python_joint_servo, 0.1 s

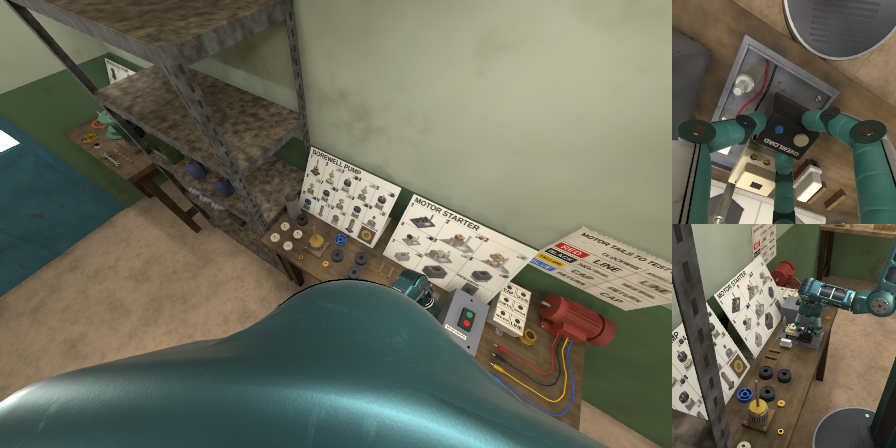R joints 36 -1 90 -39 -82 -99, 290 -235 56, 1 1 -100, 41 91 1, 38, tips 0 -27 151, 25 14 151, -24 14 152. Torso joints 812. Base. Camera 97 11 912, 51 9 -85, 17 -99 0
arm.servo_j([0.627, -0.012, 1.572, -0.679, -1.428, -1.722])
arm.gripper.move(0.038)
arm.move_thumb(0.000, -0.027, 0.151)
arm.move_index(0.025, 0.014, 0.151)
arm.move_middle(-0.024, 0.014, 0.152)
torso.move(0.812)
base.move(0.000, 0.000, 0.000)

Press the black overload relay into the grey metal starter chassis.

arm.servo_j([0.628, -0.013, 1.579, -0.678, -1.431, -1.726])
arm.gripper.move(0.024)
arm.move_thumb(0.000, -0.018, 0.148)
arm.move_index(0.011, 0.006, 0.146)
arm.move_middle(-0.010, 0.006, 0.146)
